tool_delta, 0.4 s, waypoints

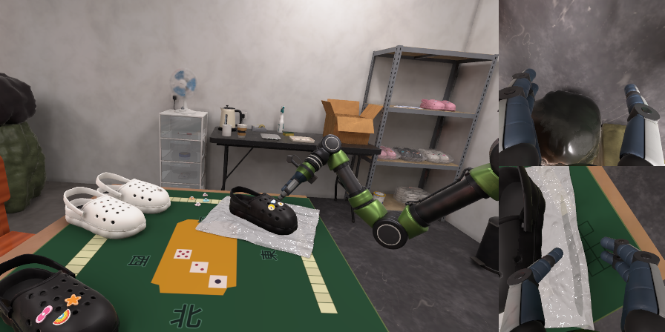R 162 381 931, -51 84 21, 39 0 92, 56, tips 0 -37 146, 12 35 147, -12 36 147. L 207 820 171, -20 98 -1, 98 20 3, 126, tips 0 75 145, 12 -74 147, -12 -74 147. Camera 1192, 2 29 96, 100 -8 0

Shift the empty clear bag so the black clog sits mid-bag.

R484493516501497498494t500503500i500497500m500497500 L500500500500500500500
